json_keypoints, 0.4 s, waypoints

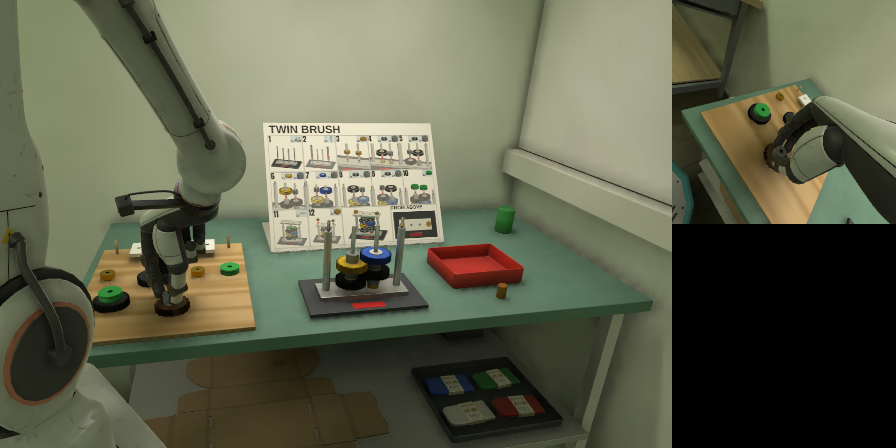R 356 292 48, 0 0 -100, 13 99 0, 17, tips 21 47 176, 33 86 178, 9 85 177, -14 57 92, -30 55 83. Base. Camera 8 -399 459, 69 63 -36, 69 -72 5
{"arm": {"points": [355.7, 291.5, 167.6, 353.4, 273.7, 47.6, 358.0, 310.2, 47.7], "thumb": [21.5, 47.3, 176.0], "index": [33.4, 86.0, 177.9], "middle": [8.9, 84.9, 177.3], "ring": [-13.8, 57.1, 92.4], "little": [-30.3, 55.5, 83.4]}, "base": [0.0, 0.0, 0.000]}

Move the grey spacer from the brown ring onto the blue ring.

{"arm": {"points": [360.4, 288.4, 183.5, 359.1, 278.6, 63.4, 361.6, 299.0, 63.5], "thumb": [22.5, 57.6, 173.4], "index": [32.9, 80.8, 176.3], "middle": [9.0, 79.6, 176.2], "ring": [-13.7, 57.0, 85.5], "little": [-29.0, 56.6, 77.7]}, "base": [0.1, 0.1, 0.000]}
